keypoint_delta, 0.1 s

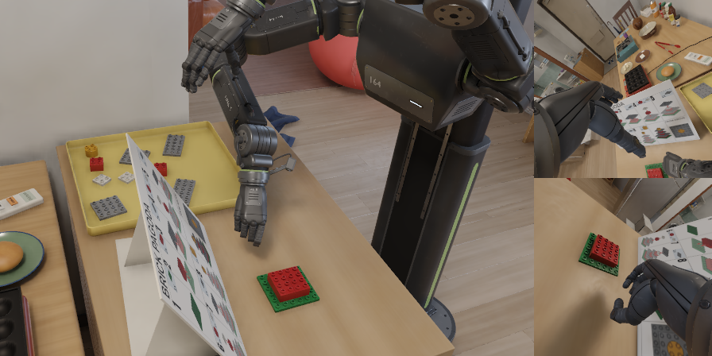R 35 778 864, 0 100 2, 1 2 -100, 12, tips 14 22 91, 14 56 91, 5 36 62, -8 34 55, -18 33 50. L -62 415 861, 0 100 0, 79 0 62, 81, tips 13 10 103, 18 -89 104, 3 -90 105, -11 -90 102, -24 -88 86. Base. Camera 828, 4 58 81, 100 -8 0

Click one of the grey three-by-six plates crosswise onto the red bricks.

R470500554508499495496499505t500500500i500500500m500500500r500500500l500500499 L500500500500500500500500500 B500500500
